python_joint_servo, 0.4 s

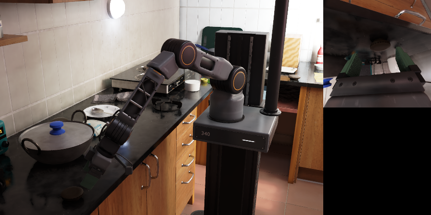R joints 24 57 78 -52 24 79, 611 -314 74, 29 -48 -83, 86 51 1, 87. Torso joints 581. Base. Camera 1431 318 672, -86 -39 -34, -41 91 0
arm.servo_j([0.424, 0.999, 1.364, -0.902, 0.417, 1.383])
arm.gripper.move(0.087)
torso.move(0.581)
base.move(0.000, 0.000, 0.000)

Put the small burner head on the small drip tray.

arm.servo_j([0.432, 1.027, 1.316, -0.864, 0.424, 1.338])
